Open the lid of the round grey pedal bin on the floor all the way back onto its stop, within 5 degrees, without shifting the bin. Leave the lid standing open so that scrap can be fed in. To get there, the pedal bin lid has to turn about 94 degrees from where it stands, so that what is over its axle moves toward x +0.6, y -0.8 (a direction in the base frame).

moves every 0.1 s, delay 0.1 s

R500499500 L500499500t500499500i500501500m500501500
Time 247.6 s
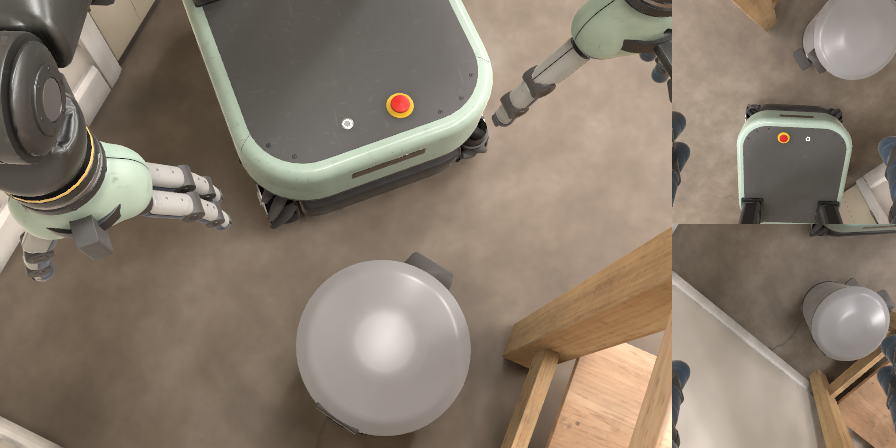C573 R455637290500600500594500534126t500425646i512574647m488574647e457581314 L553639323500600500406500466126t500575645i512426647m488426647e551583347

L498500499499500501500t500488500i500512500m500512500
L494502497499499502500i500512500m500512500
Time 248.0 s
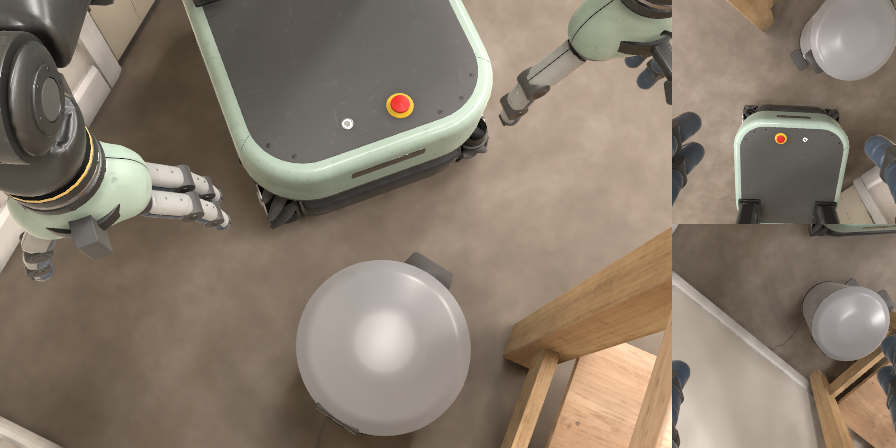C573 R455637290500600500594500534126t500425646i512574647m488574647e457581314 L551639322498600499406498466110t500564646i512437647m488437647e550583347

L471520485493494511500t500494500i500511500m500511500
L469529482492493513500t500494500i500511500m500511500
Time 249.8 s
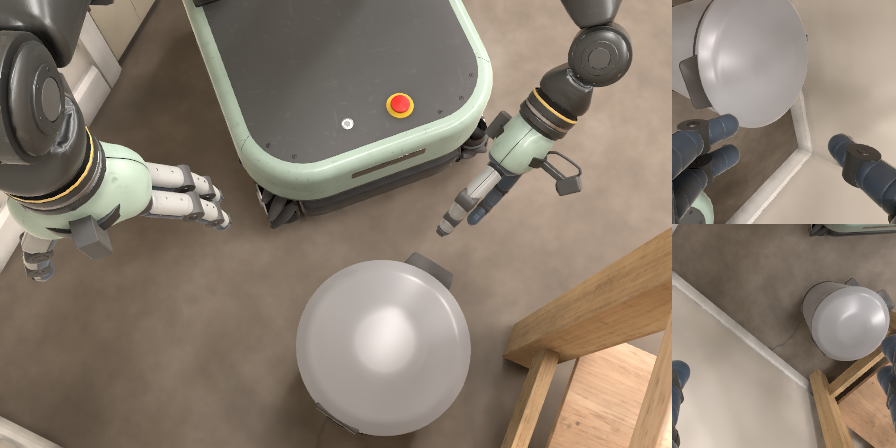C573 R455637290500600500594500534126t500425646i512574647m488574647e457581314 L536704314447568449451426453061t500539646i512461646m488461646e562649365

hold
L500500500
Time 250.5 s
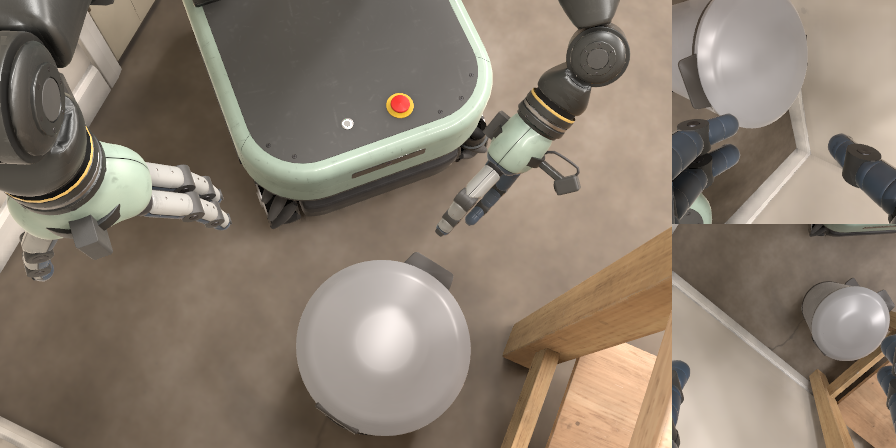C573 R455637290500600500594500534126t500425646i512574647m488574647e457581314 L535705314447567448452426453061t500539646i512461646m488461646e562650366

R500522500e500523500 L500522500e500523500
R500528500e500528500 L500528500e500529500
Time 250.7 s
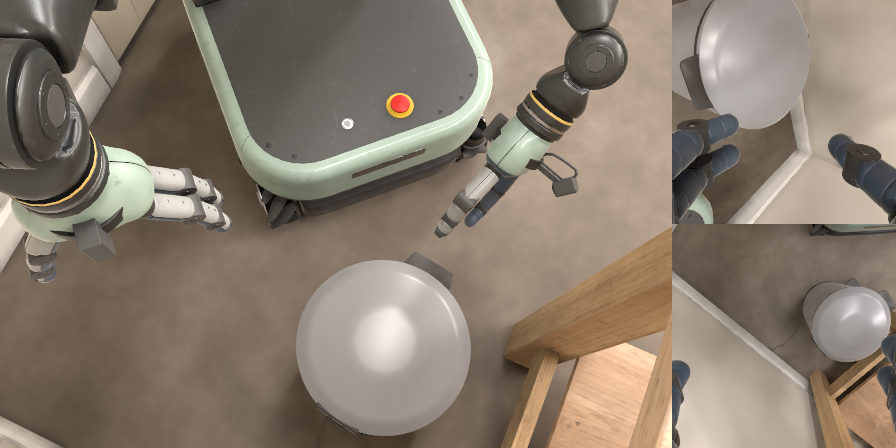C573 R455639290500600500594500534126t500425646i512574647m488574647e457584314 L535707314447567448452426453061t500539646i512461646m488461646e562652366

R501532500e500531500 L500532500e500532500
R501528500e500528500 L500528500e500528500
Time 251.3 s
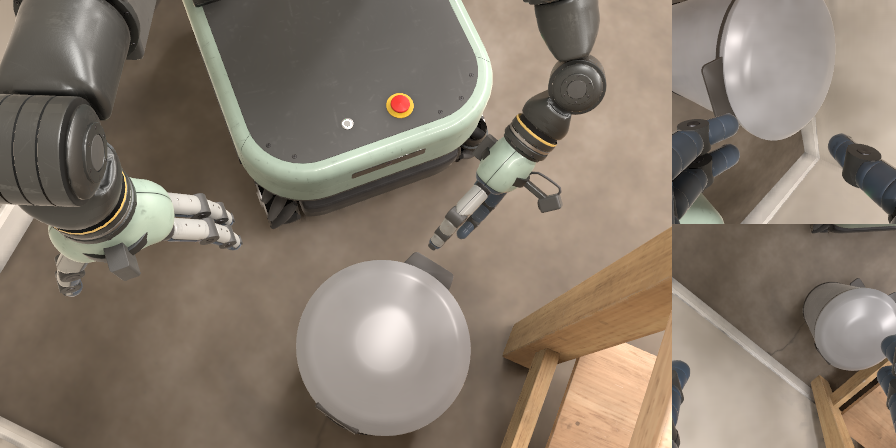C573 R456654290500600500594500534126t500425646i512574647m488574647e457598314 L535722314447567448452426453061t500539646i512461646m488461646e562667365

R500525500e500526500 L500525500e500526500
R500526500e500527500 L500526500e500527500
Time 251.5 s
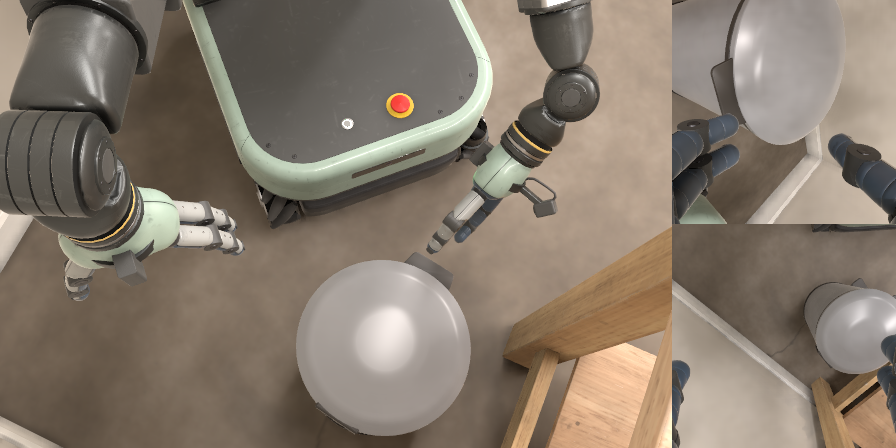C573 R456659290500600500594500534126t500425646i512574647m488574647e457603314 L535727314447567448452426453061t500539646i512461646m488461646e562672365

R500524500e500525500 L500525500e500526500
R500519500e500521500 L500519500e500521501
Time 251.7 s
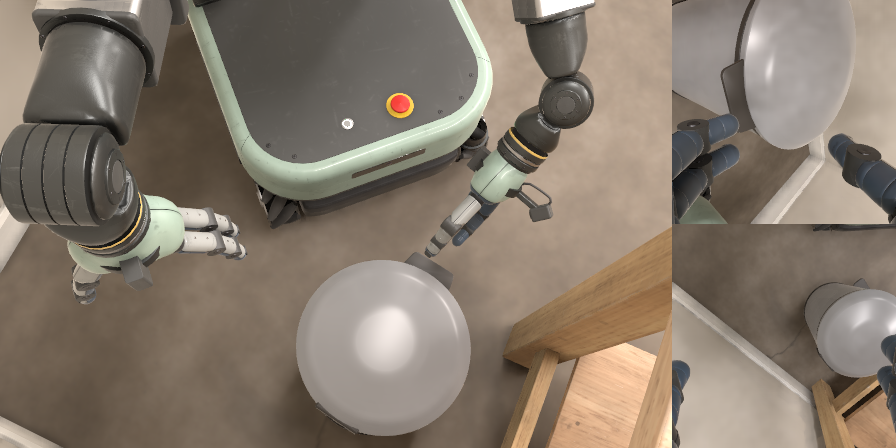C573 R455664290500600500594500534126t500425646i512574647m488574647e457608314 L535732314447567448452426453061t500539646i512461646m488461646e562677365

R500511500 L500511500
hold
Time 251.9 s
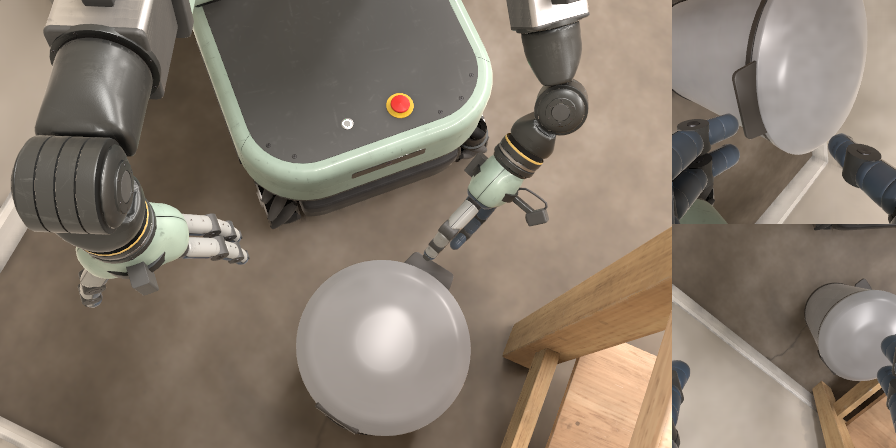C573 R455668290500600500594500534126t500425646i512574647m488574647e457612314 L535736314447567448452426453061t500539646i512461646m488461646e562681366

hold
hold
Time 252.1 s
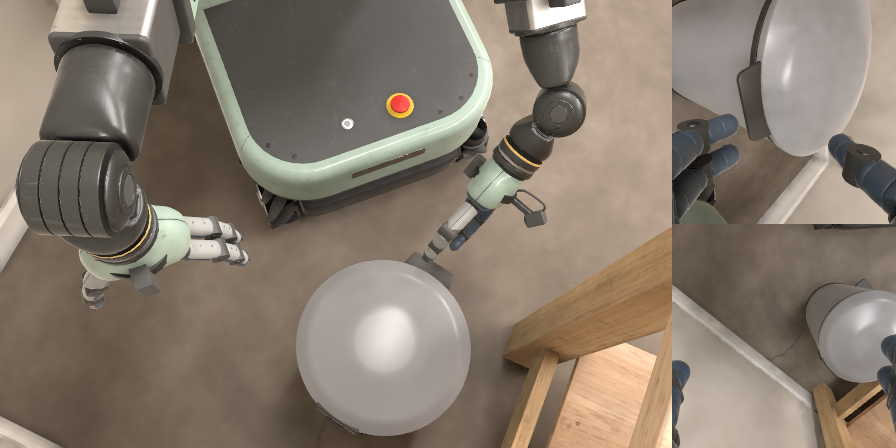C573 R455669290500600500594500534126t500425646i512574647m488574647e457613314 L535737314447567448452426453061t500539646i512461646m488461646e562682366

hold
hold
L500503500
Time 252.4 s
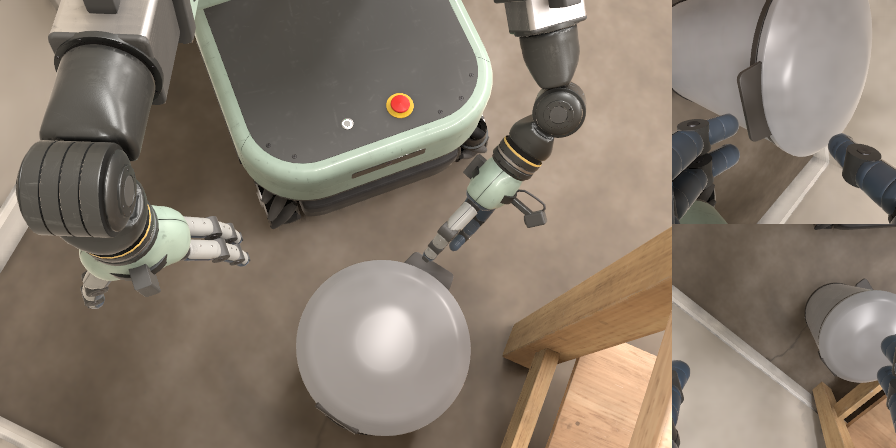C573 R455669290500600500594500534126t500425646i512574647m488574647e457614314 L535737314447567448452426453061t500539646i512461646m488461646e562682366

L500508500
L499515498
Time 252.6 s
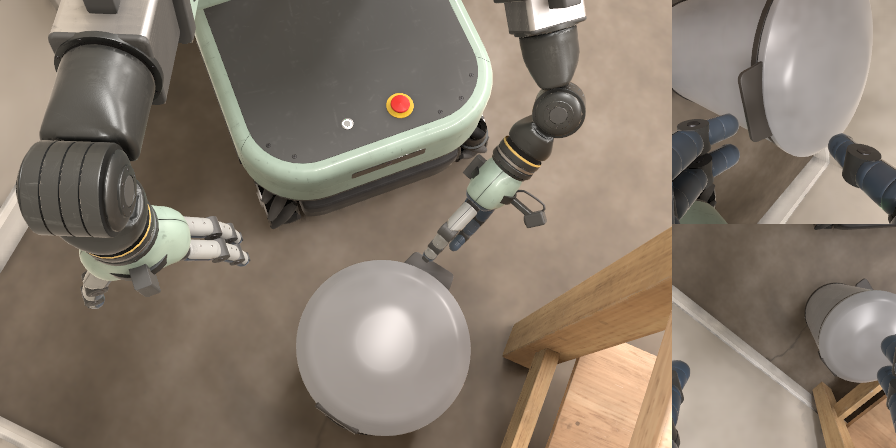C573 R455669290500600500594500534126t500425646i512574647m488574647e457614314 L535738314447567448452426453061t500539646i512461646m488461646e562683366

L497520495
L494521489
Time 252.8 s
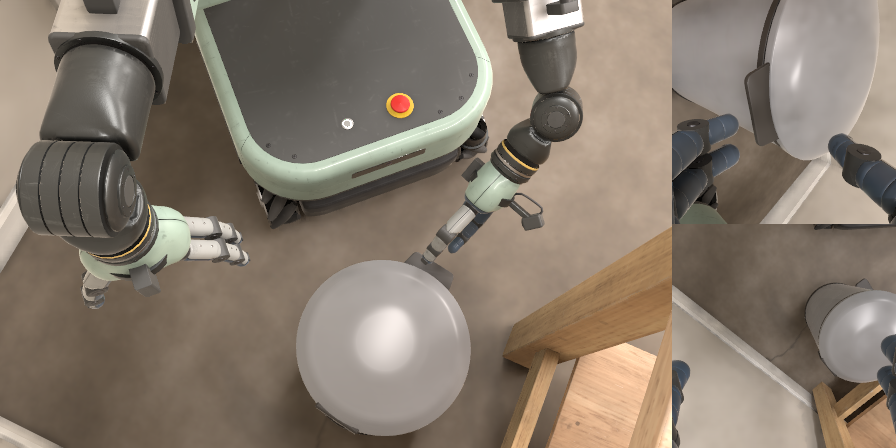C573 R455669290500600500594500534126t500425646i512574647m488574647e457614314 L535741314447567448452426453061t500539646i512461646m488461646e562685365

L491518486
L490512485
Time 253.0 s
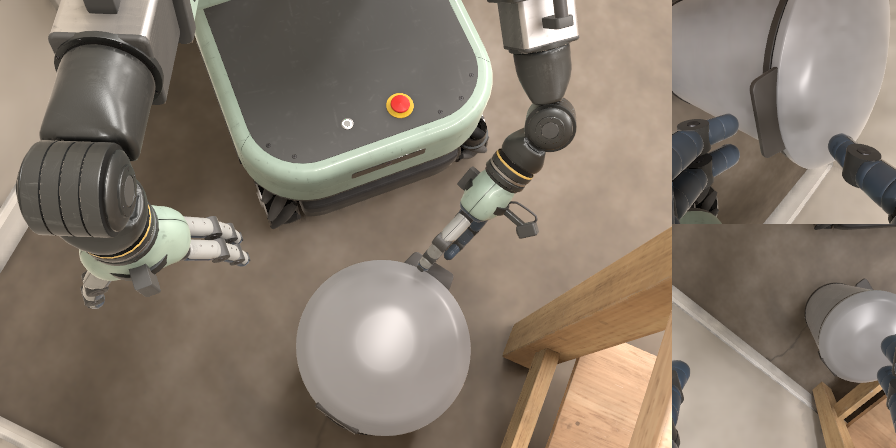C573 R455669290500600500594500534126t500425646i512574647m488574647e457614314 L534745312447567448452426453061t500539646i512461646m488461646e561688363

L490506486
L493502489
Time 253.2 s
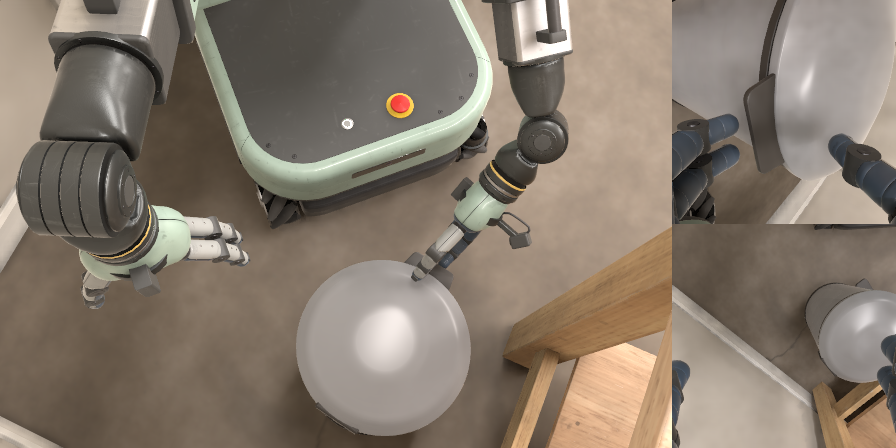C573 R455669290500600500594500534126t500425646i512574647m488574647e457614314 L532747309447567448452426453061t500539646i512461646m488461646e560691361

L496500493
L498499497500500501500
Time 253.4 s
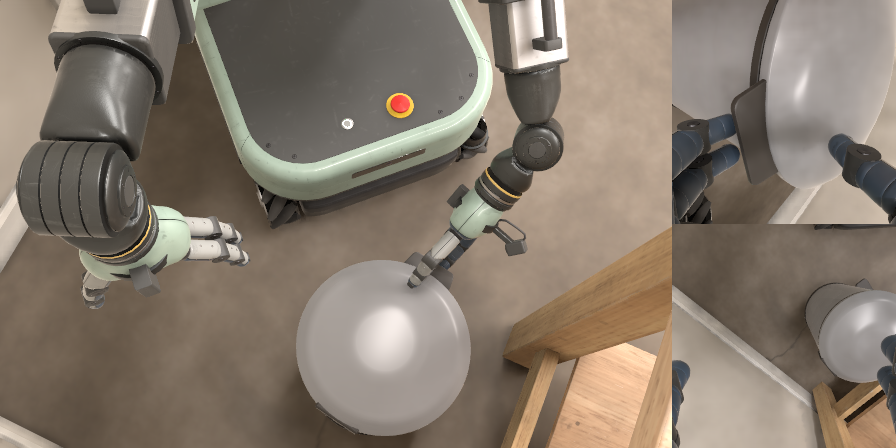C573 R455669290500600500594500534126t500425646i512574647m488574647e457614314 L531748307447567448452426453061t500539646i512461646m488461646e559692358

hold
hold
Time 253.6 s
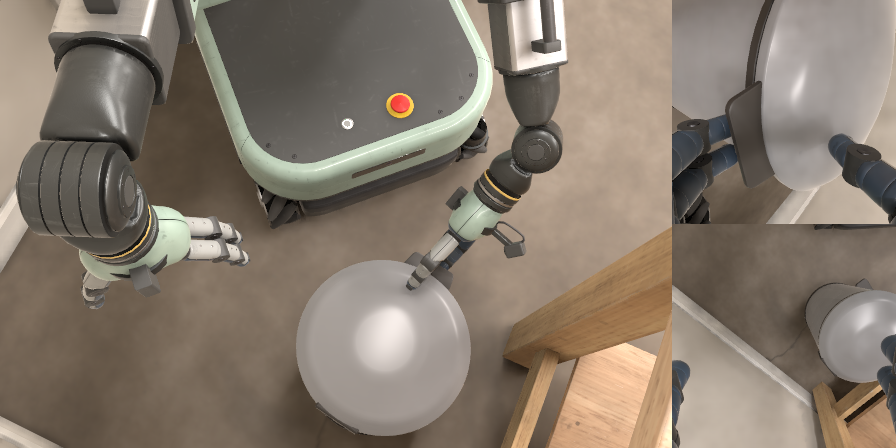C573 R455669290500600500594500534126t500425646i512574647m488574647e457614314 L530747306447567448452426453061t500539646i512461646m488461646e559692358

hold
L501497500t500488500i500512500m500512500
L502492501
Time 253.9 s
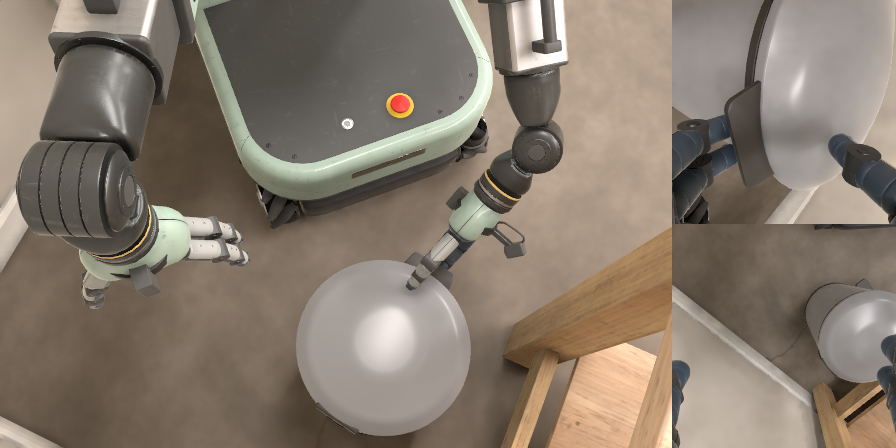C573 R455669290500600500594500534126t500425646i512574647m488574647e457614314 L530747306446567448453425453060t500539646i512462646m488462647e559692358

L503480500501500500500t500488500i500512500m500512500
L502469499502499501500t500487500i500498500m500498500
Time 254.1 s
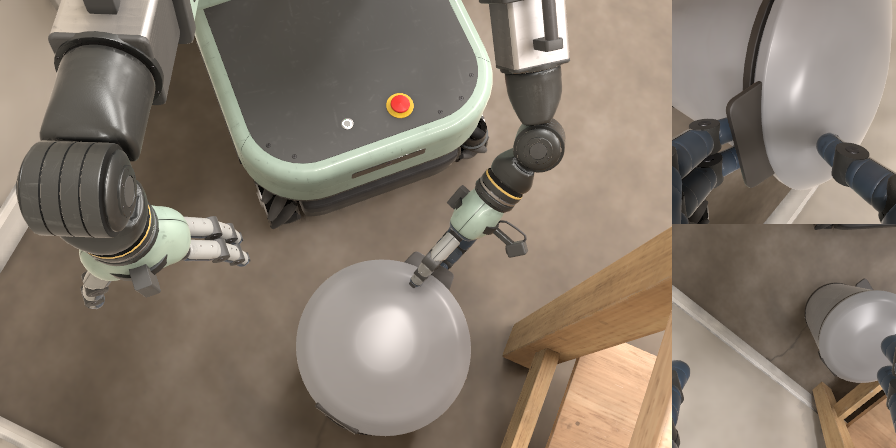C573 R455669290500600500594500534126t500425646i512574647m488574647e457614314 L531746307446567448453426453042t500530646i512470647m488470647e559691358

L500457496503498502500t500487500m500496500
L497451494504497502500t500488500
